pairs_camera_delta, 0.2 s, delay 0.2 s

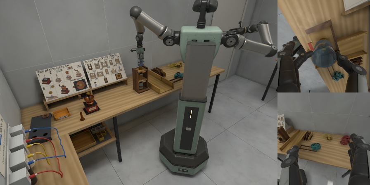R 921 -601 1753, -66 -3 75, 68 -45 58, 126, tips 0 -75 145, 23 74 147, 0 74 147, -23 74 147. L 15 -333 1788, 3 85 53, -14 -52 84, 52, tips 0 36 145, 23 -78 145, 0 -34 146, -23 -80 145. Base. Camera 997, -3 -85 -52

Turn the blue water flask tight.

R: position x=+0 y=+0 z=+0 index index_x=+0 index_y=+0 index_z=+0 middle middle_x=+0 middle_y=+0 middle_z=+0 ring ring_x=+0 ring_y=+0 ring_z=+0 | L: position x=+1 y=+1 z=+0 rotation rx=+2.1 ry=+36.2 rz=+22.5 grip=-15 thumb thumb_x=+0 thumb_y=-10 thumb_z=-2 index index_x=+0 index_y=+0 index_z=+0 middle middle_x=+0 middle_y=+16 middle_z=-3 ring ring_x=+0 ring_y=+0 ring_z=+0 | base forward=+0 left=+0 turn_left=+0.0
